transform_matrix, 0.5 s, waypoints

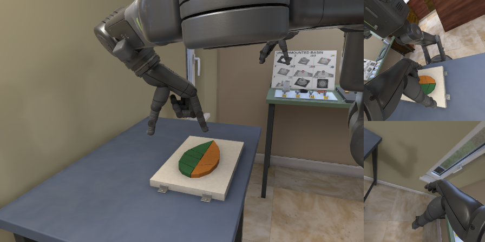R 312 -430 1069, 0 0 -100, 98 -17 0, 96, tips 15 -12 123, 21 106 124, 4 106 125, -13 107 122, -28 104 102. L 347 324 1011, 0 0 -100, 82 58 0, 70, tips 15 12 123, 15 -103 125, 6 -43 74, -10 -40 66, -22 -39 59. Camera 84 748 1201, 49 -81 -33, -86 -51 -3
right matrix: 0.173 0.985 0.003 0.312 0.985 -0.173 0.000 -0.430 0.000 0.003 -1.000 1.069; gripper: 0.096; thumb: 0.015 -0.012 0.123; index: 0.021 0.106 0.124; middle: 0.004 0.106 0.125; ring: -0.013 0.107 0.122; little: -0.028 0.104 0.102
left matrix: -0.577 0.817 0.002 0.347 0.817 0.577 -0.004 0.324 -0.004 0.000 -1.000 1.011; gripper: 0.070; thumb: 0.015 0.012 0.123; index: 0.015 -0.103 0.125; middle: 0.006 -0.043 0.074; ring: -0.010 -0.040 0.066; little: -0.022 -0.039 0.059

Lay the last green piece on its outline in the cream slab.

done
